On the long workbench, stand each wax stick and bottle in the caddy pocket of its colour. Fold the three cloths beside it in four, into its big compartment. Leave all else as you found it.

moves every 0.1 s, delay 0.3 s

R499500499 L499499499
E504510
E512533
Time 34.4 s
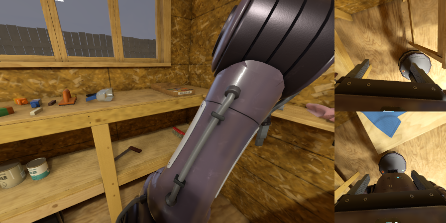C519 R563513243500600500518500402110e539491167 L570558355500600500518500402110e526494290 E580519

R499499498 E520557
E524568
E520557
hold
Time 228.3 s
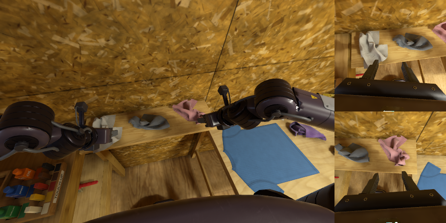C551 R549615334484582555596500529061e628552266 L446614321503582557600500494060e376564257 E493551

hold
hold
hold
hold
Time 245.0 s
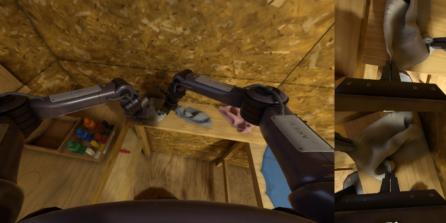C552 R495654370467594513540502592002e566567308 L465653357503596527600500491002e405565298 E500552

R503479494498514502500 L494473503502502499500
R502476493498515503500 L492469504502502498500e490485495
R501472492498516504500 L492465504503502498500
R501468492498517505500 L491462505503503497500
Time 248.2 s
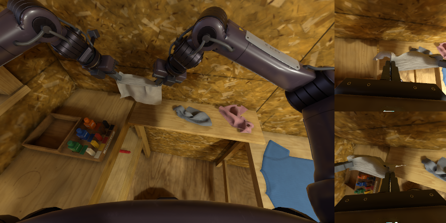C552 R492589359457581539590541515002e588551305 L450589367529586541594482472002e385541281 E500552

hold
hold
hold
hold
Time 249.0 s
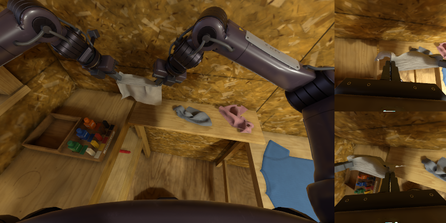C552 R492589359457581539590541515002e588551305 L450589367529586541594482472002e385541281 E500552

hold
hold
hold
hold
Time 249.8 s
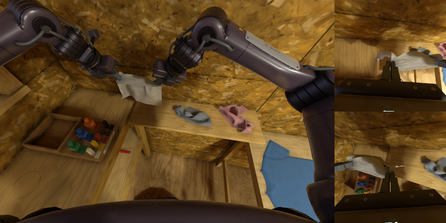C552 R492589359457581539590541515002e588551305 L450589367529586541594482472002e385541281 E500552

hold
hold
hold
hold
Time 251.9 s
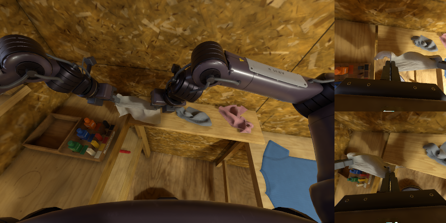C551 R491601336458582539591536521002e592554303 L450601344527587542595482476002e376547267 E500552

R502518494498500498500 L502518494
R502515498 L502516498499500501500
R502512503499501499500 L502513503499500502500
R503509508499502498500 L503511508499500502500
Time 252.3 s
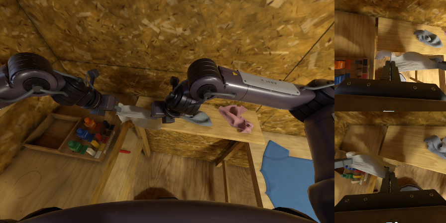C551 R491610332460583538591534522002e592558303 L450609339526588540596482477002e375549264 E500552

R504507513499502498500e496496503 L504508514
R504505517499502498500e495496503 L504506517500500502500e509500519
R505503519499503497500 L504505519500500502500
R505502520499503497500 L504504520500499502500
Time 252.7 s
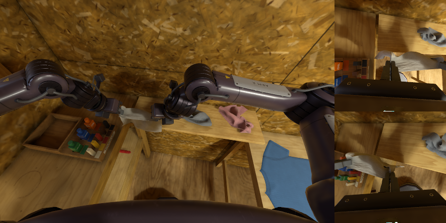C551 R491615334463585537593532519002e591560303 L451615342524589538596484477002e377550268 E500552

R504503521500503498500 L504505520499499502500
R505503522500503498500 L505505522500500502500
R505503522500503498500 L505505523500500502500
R505502523500503498500 L505504523500499502500
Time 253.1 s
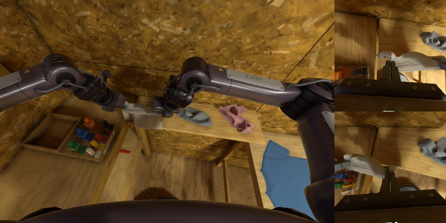C552 R493616344468587537595529515002e588558304 L452617351522590538596486478002e381550275 E500552

R505502524500503498500 L505504523500499502500
R505502522500502498500 L504504522500500502500
R504501512500501498500 L503502513
R502500502500501499500
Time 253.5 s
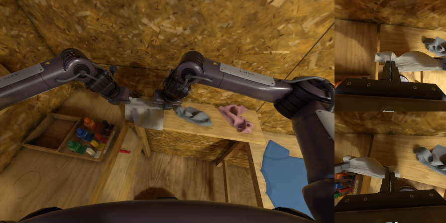C552 R494618354472588538596526511002e585558305 L454620362519591537597489478002e387551284 E500552

hold
R501498497
hold
hold
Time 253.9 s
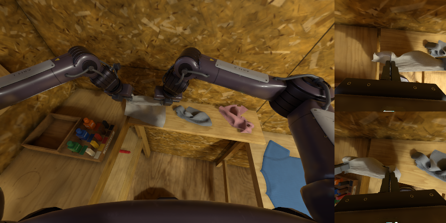C552 R495619359474589538597524509002e582557306 L454621366518591537597490478002e391551288 E500552

R501500501 L502500500
L502499500
hold
hold
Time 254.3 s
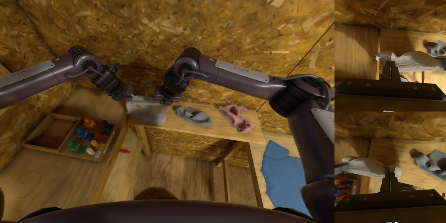C552 R495619359475589538597524509002e582557307 L454621367518591537597490478002e391551288 E500552

hold
hold
hold
hold
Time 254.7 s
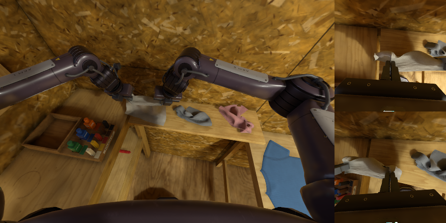C552 R495619359475589538597524509002e582557306 L455621367518591537597490478002e391551288 E500552

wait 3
R502500500 L501500500
R502502501500501499500 L501501502
R501504503500503499500 L502503505499500500500e508497508
R500506505499503498500 L502505509498501500500
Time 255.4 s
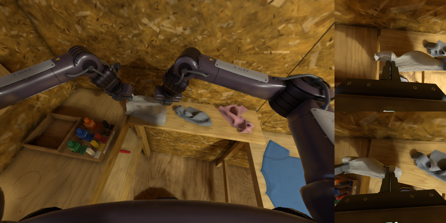C552 R495619360475589538597524509002e582557306 L455621367518591537597490478002e391551288 E500552

R501509508499504497500 L502506513
R501510510499505497500 L502508516498501500500
R500512510499506496500 L503508518497502500500
R501513511499506496500 L503509518497502500500
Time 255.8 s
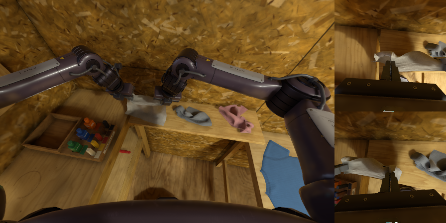C552 R495621362477590538597522506002e579558307 L455622370518592536597490478002e393551291 E500552

R501512511498506496500 L502510517498501500500
R502513509498506497500 L502511516498501501500
R501515507498506497500e481502502 L503513513498502501500
R502516506498505497500e479501502 L503514510498502501500
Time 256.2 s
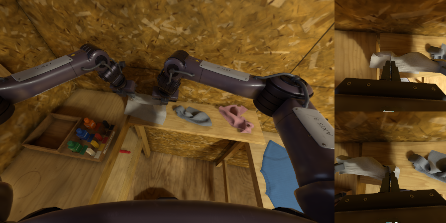C552 R495627367486591538599516497002e572558309 L456627378519593531596489476002e400552296 E500552

R502516503498505498500 L502515507499501502500
R501517500498504499500 L502517504499501503500
R500517497498504499500 L502517499499502503500
R500516495498504499500 L501516496499502502500
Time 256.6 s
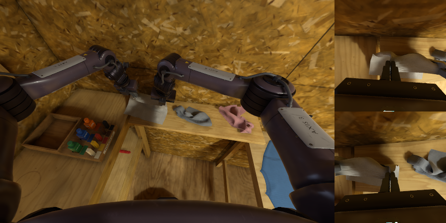C552 R495634371494593535599511488002e563559310 L456633385519594527596489474002e408554301 E500552

R499515491498503500500 L498514493499501502500
R498514488498502500500 L497513490499501502500
R497512487498502500500 L497512487499501502500
R497511486498503500500 L497511486
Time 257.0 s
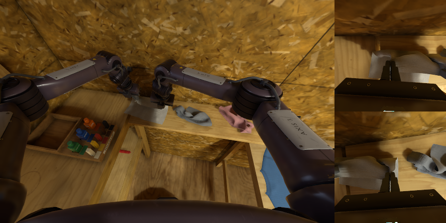C552 R495641371498595532598509481002e559562309 L456641386516596525596492472002e412557303 E500552

R497511486498502500500 L497511487499501501500
R496511486498502500500 L497511487499501501500e499502499
R497510487498502500500 L497510487499501501500
R498508488 L498508489499501501500
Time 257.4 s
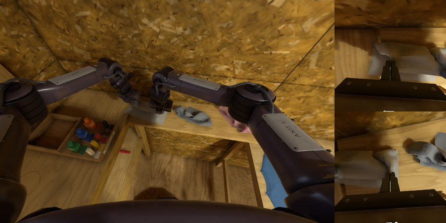C552 R493648366499596529597508477002e557566309 L455647381513596523595494471002e410559302 E500552

R499507490499501500500 L499507490
R499505492 L498504492
R499503494 L499502494
R500501495 L500501496500500501500
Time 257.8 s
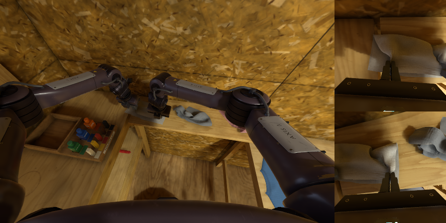C552 R491652361499596527597508475002e556569308 L453652376512597521595495469002e408560301 E500552

hold
hold
hold
hold
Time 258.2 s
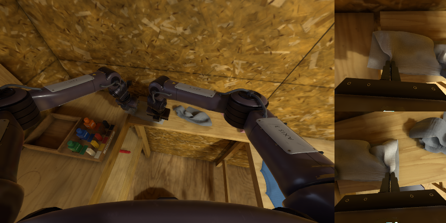C552 R490654359500596526596507475002e556570308 L452654374512597521595495469002e407561300 E500552

L501499498
hold
R501499498
R501499497 L501499497
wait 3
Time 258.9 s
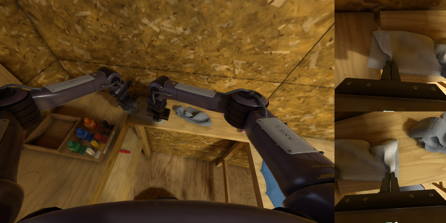C552 R490654358500596526596507474002e556570308 L452654374511597521595495469002e407561300 E500552

R498502500 L498501500
R496504500 L496504501
R495504499 L495505501
R496503500500500500540 L496503500500500500540
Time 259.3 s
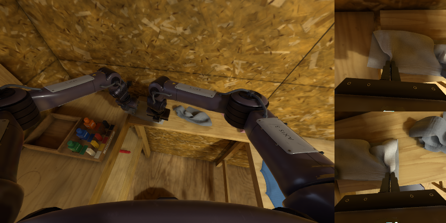C552 R490654358500596526596507474002e556570308 L452654374511597521595495469002e407561300 E500552

R499502499500500500540 L499501499500500500540
R501500498500500500540 L501499499500500500540
R502499498500500500540 L501499499500500500540
R501499498500500500540 L501499499500500500540
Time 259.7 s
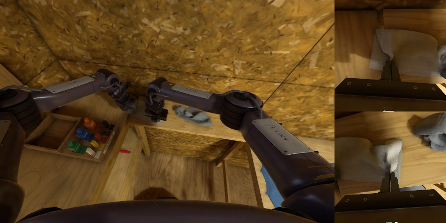C552 R488656359500597526596507474002e553571308 L450656375512597521595495469002e407562299 E500552

R501499499500500500538 L501499498500500500539
hold
hold
hold
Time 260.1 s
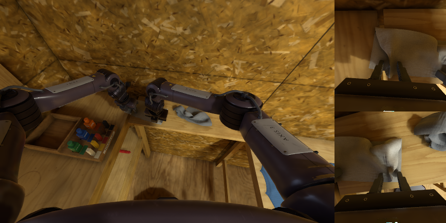C552 R488656359500597526596507474043e552571308 L450656375512597521595495469042e407562300 E500552

hold
R503495498 L501498499
R505490497 L501496499
R508483496500499501500e509490503 L502494499
R511477496501497501500 L502493498
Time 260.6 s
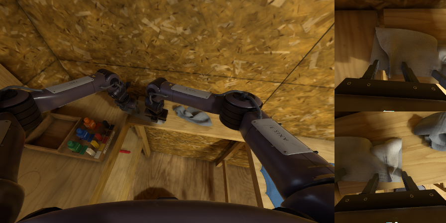C552 R488656359500597526596507474060e552571308 L450656375512597521595495469059e407562300 E500552

R516474495502494500500 L503491498
R520475494503491500500 L503489499
R523479494504488500500 L503487499501500501500
R525484494505485501500 L505486498
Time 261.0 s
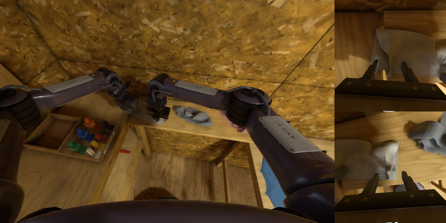C552 R491650358499596527597508477060e558568309 L450654375512597521595495469059e407561299 E500552

R525486494505483501500 L507485499
R526488494505483501500 L510485499501500500500
R526489494505483501500 L513485498502499501500
R525489493505483500500e538493485 L516485498502499501500
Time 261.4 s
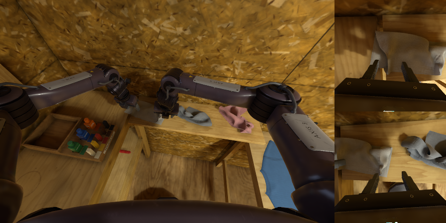C552 R500641356493595532599509495060e574564308 L451649375511597522595496469059e406559300 E500552

R525489493506483500500e536491483 L519487498502500501500
R526489494506483501500 L519490497
R525489493505483501500 L518491497501499501500
R525488493505483501500 L516492498502499501500e512495507
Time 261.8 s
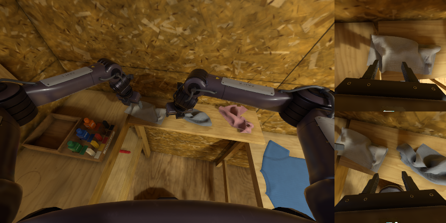C552 R511636353483592536597509523060e592562302 L456643375510597524595497470059e407557300 E500552

R524489493506483501500 L514494498
R523489494506483500500 L511495498501500500500
R520491494504486500500 L509496497501500500500
R515492495503489500500 L507496498
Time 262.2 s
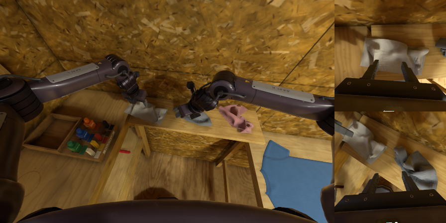C552 R522631351472588538587507548060e607559291 L464639375509596526596499471059e410555302 E500552

R510495496503492500500 L504497499
R505497498502495500500 L501498499501499500500
R502499498
L499500499500500500500
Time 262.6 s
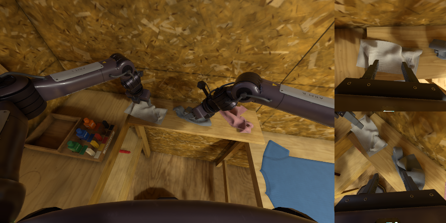C552 R531627349463585537575504566060e617557281 L469637375508596527596500471059e412555304 E500552

hold
R499499499
L500499498
hold
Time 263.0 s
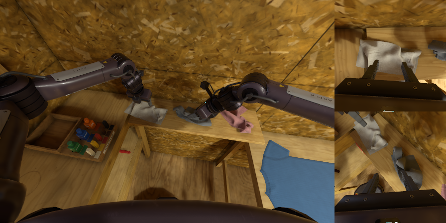C552 R533626348461585536572503570060e619557278 L469637375508596528596500472059e412555304 E500552

R499499499 L499499498
R498499499
hold
L499499499
hold
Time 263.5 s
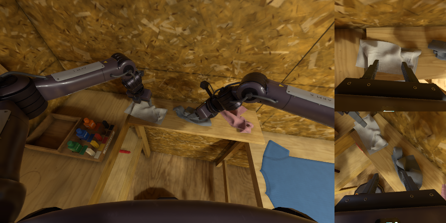C552 R532626349461585536572503570060e618557278 L469637375508596528596500472059e412555304 E500552

hold
L499503499
L498508499499501500500
L498513498498501501500
L498516498498501501500
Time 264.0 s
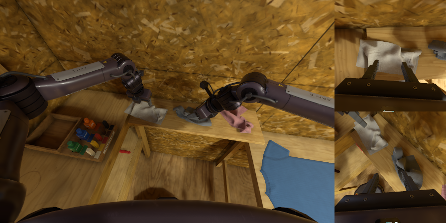C552 R532626349462585537572503569060e618557279 L469637375508596528596500472059e412555304 E500552

L498518499498501501500
L498518499498502501500
L498518499498502500500
L498517499498501500500
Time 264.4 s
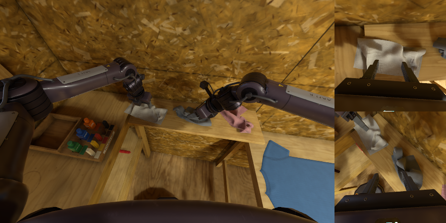C552 R532626349462585536572503569060e618557279 L468644375507597525595500470059e414557304 E500552

L497516498498501501500
L498513499
L499511499499501500500
L498509498
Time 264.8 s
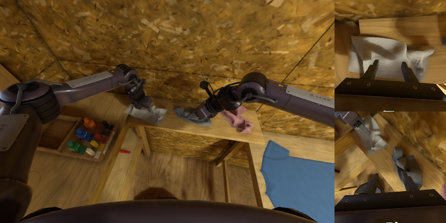C552 R532626349462585536572503569060e618557279 L468652375507597521595500468059e417561305 E500552

L498505498
L499502499
L499501499
hold
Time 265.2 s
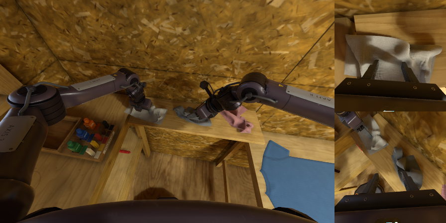C552 R532626348462585536572503569060e618557278 L467657375507598520594500467059e419563306 E500552

hold
L500500498499500500497
hold
hold
L499500499500500500508
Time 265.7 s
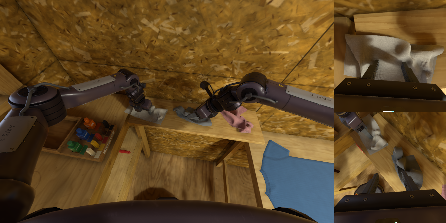C552 R532626349462585537572503569060e618557279 L467658375507598520594500467059e419564306 E500552

hold
L499499498500500500497
hold
L499500499
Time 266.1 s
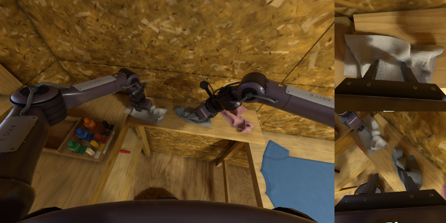C552 R532626349462585536572503569060e618557279 L467658375507598519594500467056e420564306 E500552

L499500499501500500508
L499499499501500500497
hold
L500500499
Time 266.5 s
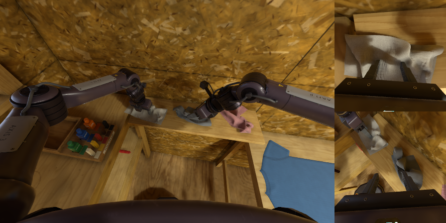C552 R532626349462585536572503569060e618557279 L467658375507598519594500467053e420564306 E500552

hold
L499500498500500500497
hold
L499500498500500500497
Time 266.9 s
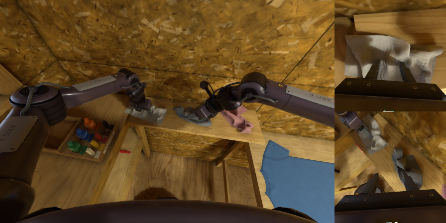C552 R532626349462585536572503569060e618557279 L467658375507598520594500467051e420564306 E500552

hold
L499500498500500500497
hold
L499500499500500500497
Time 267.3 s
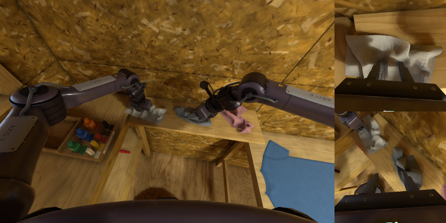C552 R532626349462585536572503569060e618557279 L467658375507598520594500467045e420564306 E500552

hold
L500500499500500500497
hold
L499499498500500500497
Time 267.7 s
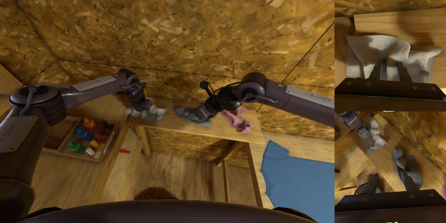C552 R532626349462585537572503569060e618557279 L467658375506598520594500467039e420564306 E500552

hold
L499500499500500500497
hold
L500499498500500500497
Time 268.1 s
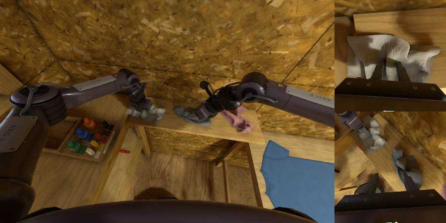C552 R532626349462585536572503569060e618557279 L467657375506598519594500467033e420564306 E500552

hold
L499500499501500500497
hold
L499499499500500500497
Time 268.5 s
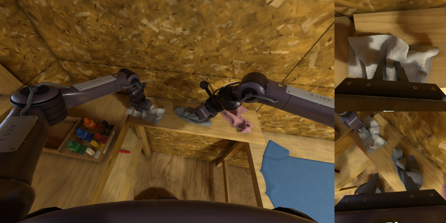C552 R532626349462585536572503569060e618557279 L467657375506598519594500467027e420564306 E500552

hold
L500500499500500500497
hold
L499499498500500499497
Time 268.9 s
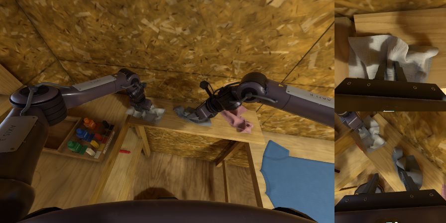C552 R532626349462585537572503569060e618557279 L467657375506598520594501467021e420564306 E500552

Le503497502
L499500498500500500497
hold
hold
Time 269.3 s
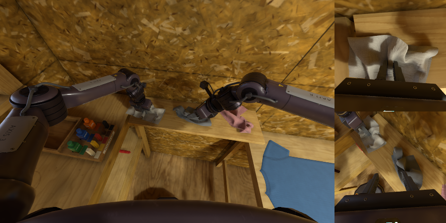C552 R532626349462585536572503569060e618557279 L467657375507598519594500467015e420564306 E500552

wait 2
L499500499500500500493
L499499499500500500493
L500498498500500500494
L500496499500500500494
